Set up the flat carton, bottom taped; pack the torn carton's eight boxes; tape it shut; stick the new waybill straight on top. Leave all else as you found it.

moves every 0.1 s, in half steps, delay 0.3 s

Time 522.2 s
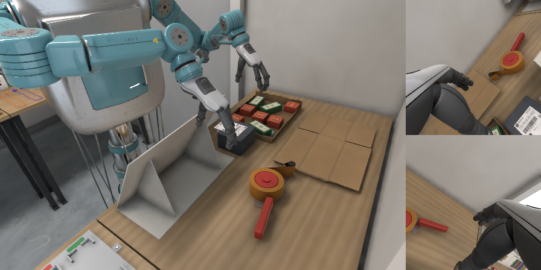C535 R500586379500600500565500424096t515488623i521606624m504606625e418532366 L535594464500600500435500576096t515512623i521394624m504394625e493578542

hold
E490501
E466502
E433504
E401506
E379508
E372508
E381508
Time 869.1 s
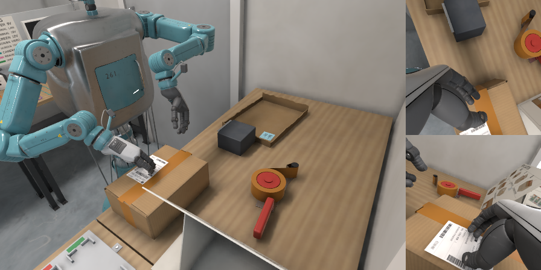C535 R446630401533590527578490438035t507522623i521572625m504571625e341609407 L472612426495554416464420451025t515473624i521433626m504433625e496565516

R522508528t504497501
hold
R499506503
R487506486
R477506473
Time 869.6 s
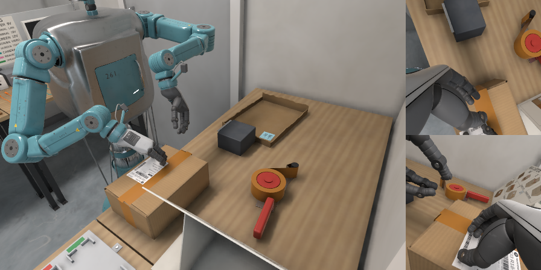C535 R454630411533590528578490438035t516521624i521572625m504571625e349615411 L472612426495554416464420451025t515473624i521433626m504433625e496565516

R469506461t498499500
R466506459t497500500
R465506457t496500500
R465506457t496501500m499501501
R467506458t495501500
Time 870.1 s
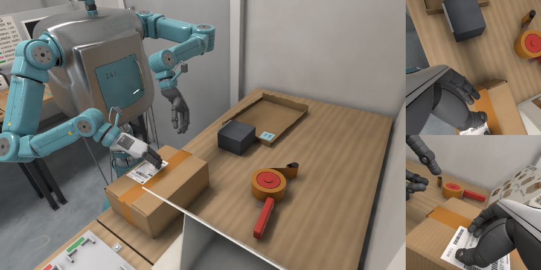C535 R449630405534590528578490438036t518520625i521572625m505571625e345613410 L472612426495553416464420452025t515473624i521433626m504433625e496565516

R468504460
R474490468t495500500
R478474472
R477454469t499500500
R466444460t502500499m500499499
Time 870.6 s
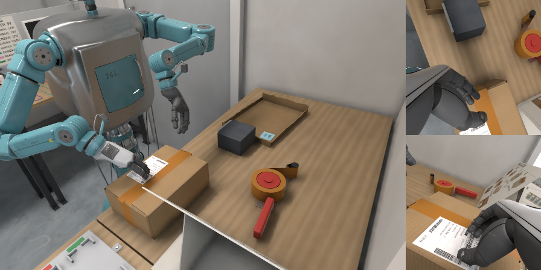C535 R442630396534590528578490438034t516522625i521572625m504572625e336606406 L472612426495553416464420452025t515473624i521433626m504433625e496565516

R455438446
R451436437t502500500
R452442439
R459450449
R468462460
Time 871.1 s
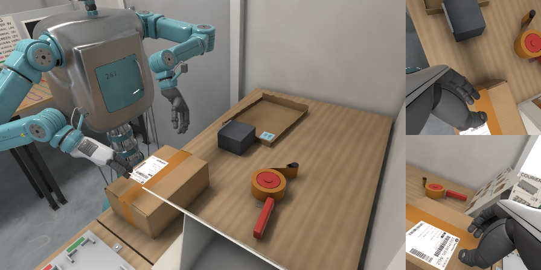C535 R432617384533590528578490438034t514522624i521572625m504571625e329595401 L472612425495553416464420452025t515473624i521433626m504433625e496565516

R478474471
R488486484
hold
hold
hold
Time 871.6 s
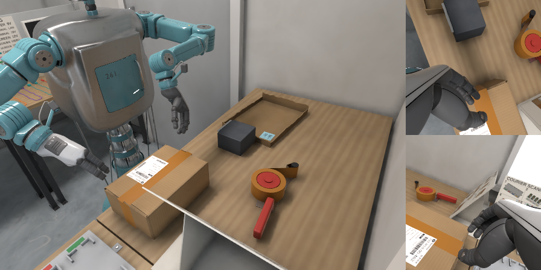C535 R424606373533590528578490438034t515522624i521572625m504571625e322585398 L472612425495553416464420451025t515473624i521433626m504433625e496565516

Le502482499
Le502452495
Le498428490
L498500501e492418488
Le488420488
Le483426486
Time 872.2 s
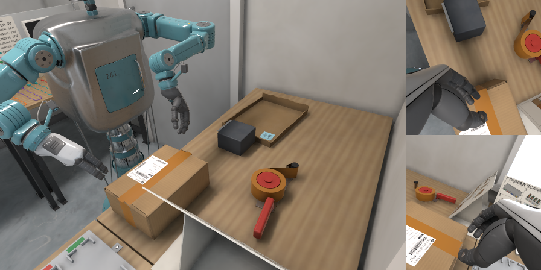C535 R423606373533590528578490438034t515522624i521572625m504571625e322584398 L472612425495553416464420452025t515473624i521433626m504433625e496561515

Le475424483
R497500499t500497500i500503500m500503500 L497498499501500502500t500503500i500497500m500497500e473432484
R490498498503500501500t500491500i500508500m500509500 L477496497499498516500t500508500i500492500m500492500e486464493
R484496494506500499500i500508500 L448496497495496533500t500513500i500487500m500487500e504502505
R478494490509502500500 L418490498494490553500e517526512
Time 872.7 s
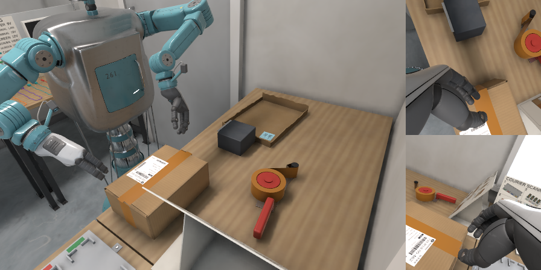C535 R423606373533590528578490438034t515522624i521572625m504571625e322584398 L472612425495553415464420452025t515473624i521433626m504433625e492540512

R473492488512502501500 L394478498493486571500e520536515
R466490487513502500500 L379462501496482583500e520544515
R460490485516502501500 L375450505500478590500
R457488483518502501500 L380436507506474594500
R453488480519500502500 L391426506513474595500
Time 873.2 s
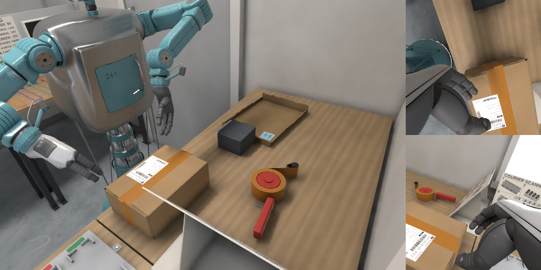C535 R419605371533588533577494437051t515514624i521580625m504580625e320585400 L456609425483546413499411454050t515486624i521420626m504420625e493540513

R446486479521500502500 L403416505518472595500
R443484478522502501500 L416410504522470596500
R442484478522502501500 L429408504528470595500
R443484478522502501500 L444408502533470595500
R446486479521502502500 L460410499536470593500
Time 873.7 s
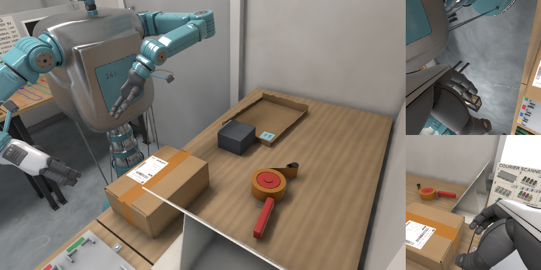C535 R408602368533583545577504436052t515513624i521580625m504580625e318585402 L428594426473534410568440457051t515486624i521420626m504420625e496553515

R450486481519502502500 L473414495540472592500
R455488483519502502500 L488422488544472590500
R459490484516502501500 L500432485546470591500
R465492485514500502500 L510446482548470590500
R468492488512500501500 L518458481551470587500
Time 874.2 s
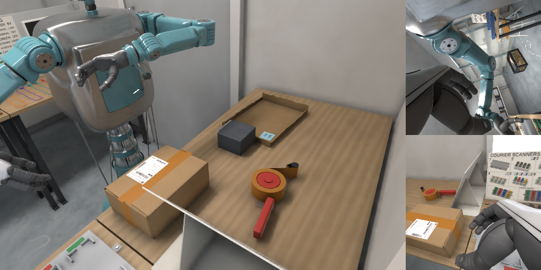C535 R392597362534572561575518436052t515513624i521580625m504580625e317584402 L412568426469537412593533481051t515486624i521420626m504420625e496560516

R473492490509500500500 L528474478553470586500
R479494492507500501500 L535488480554468583500e500498500
R489496496505500502500 L539506480555468580500e500500500
L541522483555466576500e500502500
L541540490558464573500e500512500
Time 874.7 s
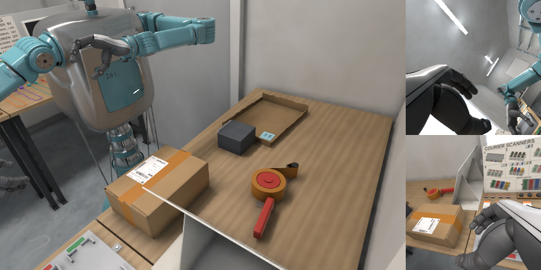C535 R383594359535564569574526438052t515513624i521580625m504580625e317581401 L414556422458547422539587531051t515486624i521420626m504420625e497558516

L540552497559464570500e497514499
L537566505559462565500e498516501
L535576515559460561500e498518501
L531582523557460553500e497520499
L527582529554462546500e497518499
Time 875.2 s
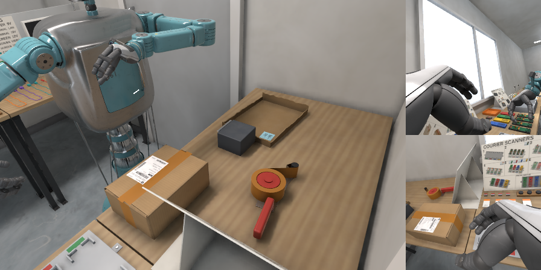C535 R381594359534562570574528439052t515513624i521580625m504580625e317581400 L425563418446551433466559573051t515486624i521420626m504420625e497560516

L521576536550464536500
L517570541547468529500
L513558538539474522500
L511544533531480514500
L505526520519488507500
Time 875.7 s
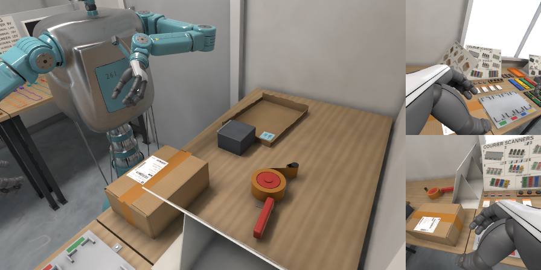C535 R382594359534562570574528439052t515513624i521580625m504580625e317581400 L432584425443556440425496567051t515486624i521420626m504420625e496566517

Le501490497
hold
hold
hold
hold
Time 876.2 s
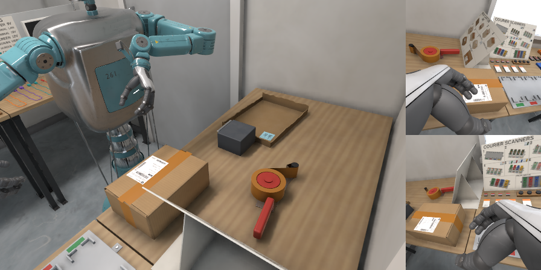C535 R381594359534563570574528439052t515513624i521580625m504580625e317581400 L434594432445562445418472551051t515486624i521420626m504420625e496568517

L500498500
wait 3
B503502500
B511508498
B521517496
L507500501501500502500 B531526495
L507500501 B539533494
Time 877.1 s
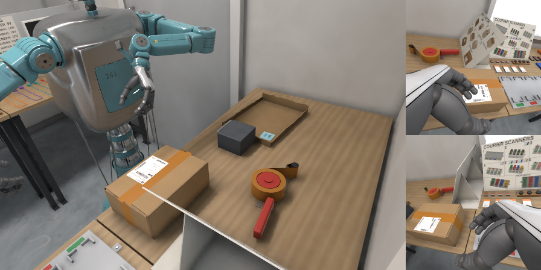C535 R382594359534562570574528439052t515513624i521580625m504580625e318581400 L435594432445563445418473551051t515486624i521420626m504420625e497567517

R503500501 B544536493
B546538492
B546538493
B543535493
B537530494
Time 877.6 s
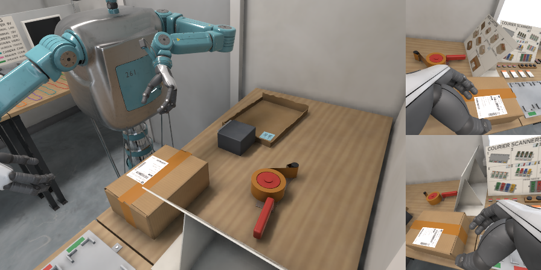C535 R401594360536563569573528438052t515513624i521580625m504580625e338581403 L456593433444563446419472552051t515486624i521420626m504420625e519567516

B529523495
B518515497
B508507499
hold
hold
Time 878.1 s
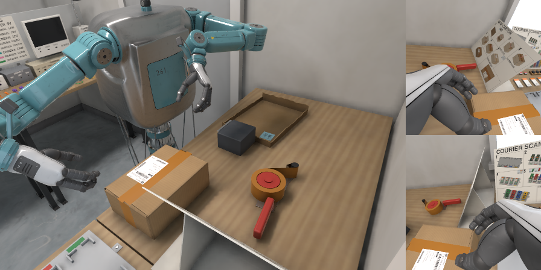C535 R426594361537563569571528436052t515513624i521580625m504580625e363581405 L482594432442562448421472554051t515486624i521420626m504420625e547567514

hold
hold
hold
hold
hold
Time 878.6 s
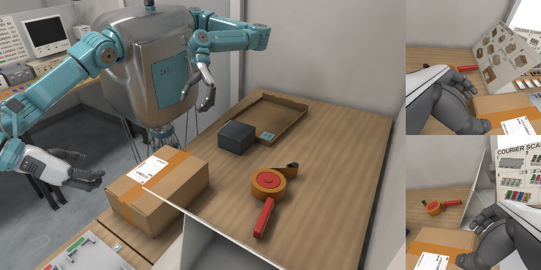C535 R428594361537562569571528436052t515513624i521580625m504580625e365581405 L484594432442563448421472554051t515486624i521420626m504420625e550567513

R500504500e504508500 L500504500e497522499
R502516499e512532498 L500516500e488576499
R502534499e521556496 L500534500e479624495
R502548499e522570495 L501548497e469644493
R502554499501500502500e521572498 L501556497e464642496
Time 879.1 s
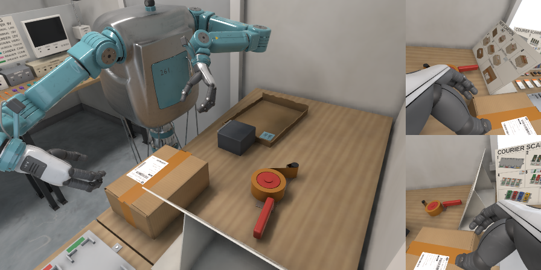C535 R428594361537563568571528436052t515513624i521580625m504580625e366581405 L484594432442563448421472554051t515486624i521420626m504420625e550568513

R500550500e519564497 L500552500500500500500e466622495
R500542500e516558496 L500544500e469604492
R500540500e514558497 L500540500e463600490
R500538500e516556496 L498538501e455602487
R498528501499500498500e515552494 L498528501e450596481
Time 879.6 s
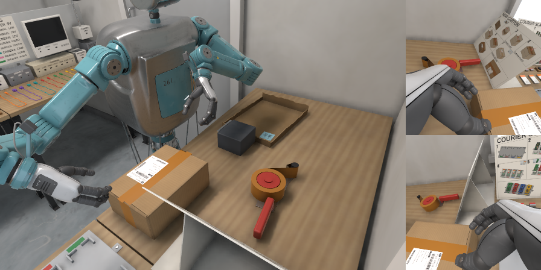C535 R428607361537563569571529436052t515513624i521580625m504580625e371598405 L485607432442563448421472554051t515486624i521420626m504420625e542602512

Re511532494 Le450568486
R498500501
hold
L498502501
hold
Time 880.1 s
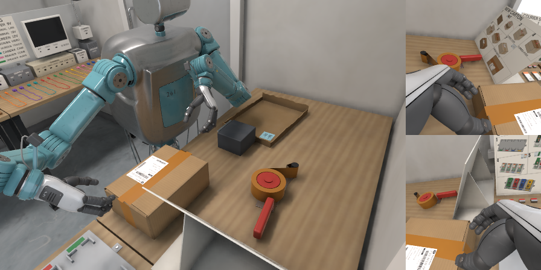C535 R428614361538563568571528435052t515513624i521580625m504580625e375611403 L485614432442563448421472555051t515486624i521420626m504420625e531626509

hold
Le518486500
Le540466499
Le552452500
Le552446500
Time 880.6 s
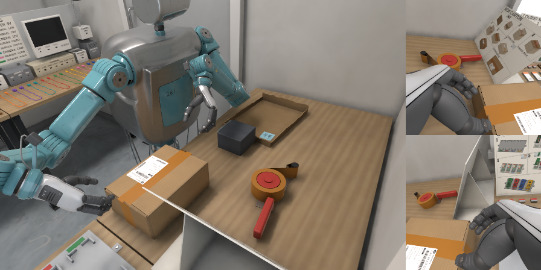C535 R428614361537563568571528436052t515513624i521580625m504580625e375611403 L484614432442563448421472554051t515486624i521420626m504420625e530627509

Le545448499
L500500500500500500500
hold
L500500500
hold
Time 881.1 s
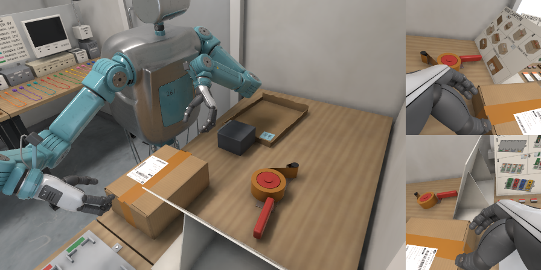C535 R428614361537563568571528436052t515513624i521580625m504580625e375611403 L484614432442563448421472554051t515486624i521420626m504420625e541615509

hold
R501518502e492502506 L499518498
R503538501e485502515 L495538496e500514513
R503558501e479502520 L494558492e497524520
R501572502e484510522 L493570490e492532524
R503582505e496524522 L492582488e487538527
R505586506e504530521 L489584488e484538526
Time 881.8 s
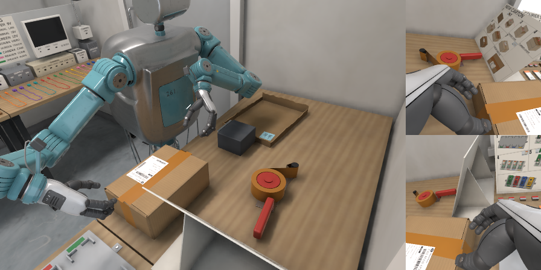C535 R428619361537563568571528436052t515513624i521580625m504580625e373611405 L484619431442563448421472554051t515486624i521420626m504420625e542616510

R510574511 L487574484e481532515
R514560518500500500500 L485560481e479524504
R515542519 L484542481e481516498
R513528516 L485526485e484508495
R513514516 L487512484e486504489
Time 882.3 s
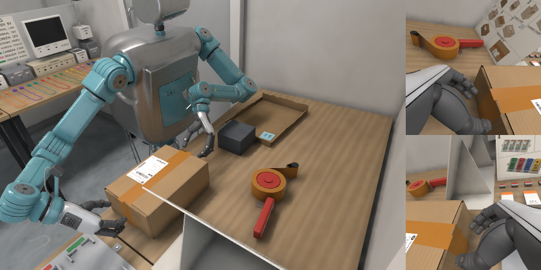C535 R430639363537562569571528436052t515513624i521580625m504580625e372617410 L481639428442563448421472554051t515486624i521420626m504420625e538624516

R514506518 L486504482e487502484
R511500512 L489500488498500501500e491500487
R508502512502500499500t505501500 L488502490
R507504510 Lt503500500
Rt508501500
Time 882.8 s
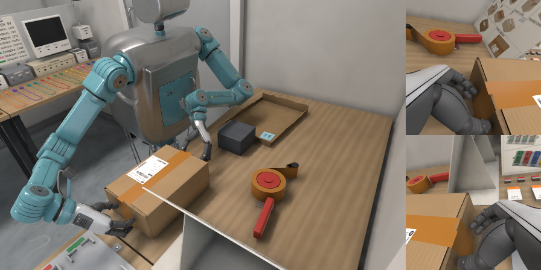C535 R433644366537563568571528436053t511512624i520580625m504580625e372621414 L479644424443563447420472554052t513487624i519420625m504420625e534627514

Ri502500501 L489500492i503499500
R506498508t509502501i503500501 L489496492t504500501
R506492508t510502501 L490490494t505500501
R506480508t511502501i503500500 L490476494i504499501
R506466508t512501501i503499500 L490464494
R505456509t512500501i504498500 L490454494t506502501
R506456508t513500500 L487452493t507503500i504502500
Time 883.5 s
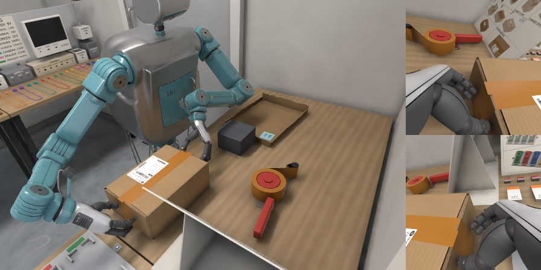C535 R433643366538563568571528435052t511513624i520581626m504580625e372621414 L479644424443563447420472553051t513486624i519420625m504420625e534626513

R507470510t513500500 L487464493t507504500
Lt508505500i504503500
Ri502498500
Rt513500500i502497500 Lt508505500i504504500
R508496512 L488492495t508505501
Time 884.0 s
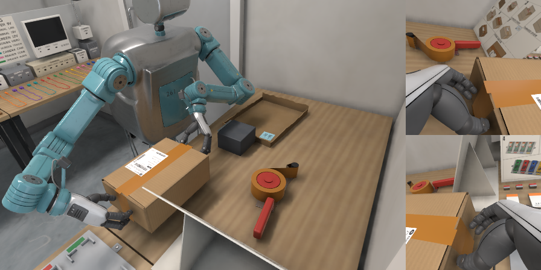C535 R433635366537563568571528435052t513514624i522582625m504580625e371618412 L479635424443563448420472553050t513484624i520418625m504420625e535624510

R514484513t514500500 L494480497t509505501e504488491
R520470517 L497468499
R526458520t515501500 L505454502
R533450524i501498500 L512446505
R547446530 L524442512
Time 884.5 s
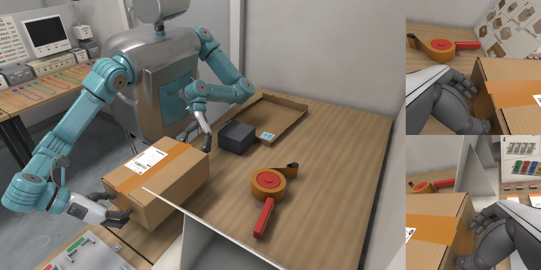C535 R433633366537563568571528435053t513513624i522581625m504580625e371618412 L479634424443563448420472553052t514486624i521420625m504420625e536623510

R562450538t516502500 L538446521t509504500e534474514
R578460545502498499500 L556456530496500500500e543476534
R588470549 L565468534i503502501e545482551
R595478552t517503500 L570476536498500501500
R596484551 L572482535t508503500
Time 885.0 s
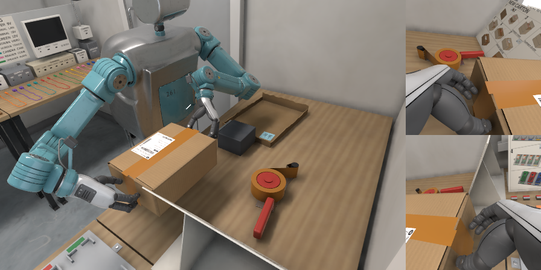C535 R441622370537563568571528436053t513512624i521580625m504580625e372615409 L488622429443563448420472553052t515487624i521420625m504420625e542618512

R596488551 L574486534i503501500
R596490551501500497500t517504500 L574488534
R598492550 L574490534496500500500e527482578
R597492549t517504500 L573492532e524480576
R597494549503502496500 L573492532t508504501e517480572
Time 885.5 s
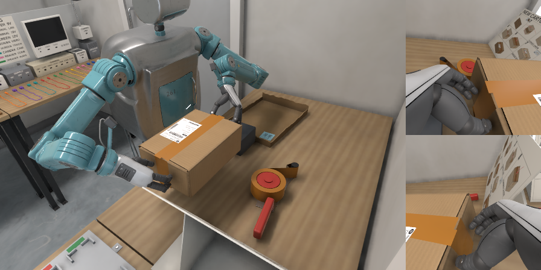C535 R464617380535563569572528437053t514512624i521580625m504580625e377612402 L509617439444563447419472552052t515487624i522420626m504420625e554614530

R597496549t518504500 L574494529e511480569
R599496548504502498500 L576494528497500499500i502502500
R599496548502502499500i500499500 L576496528
R600498545t518504499 L575498527
R600500545501502497500 L575498527496500502500i502501500
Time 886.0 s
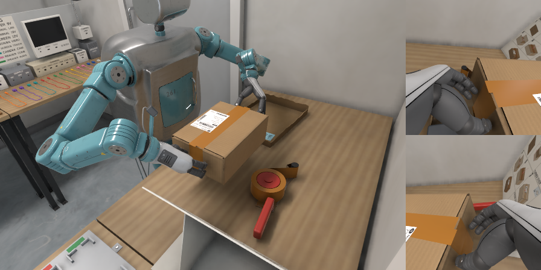C535 R487616390534563570574528438052t514513625i522580625m504580625e389610394 L532616449444563446419472551051t516486624i522420626m504420625e560608552

R601500542 L576498526t507505500
R601500542i500501500 L576500524496500500500
R600500541502502499500 L577500523
R600502541t516498499 L580502524497498499500i499499500
R602504540t515498499 L584506524500496500500t513499501i498499500
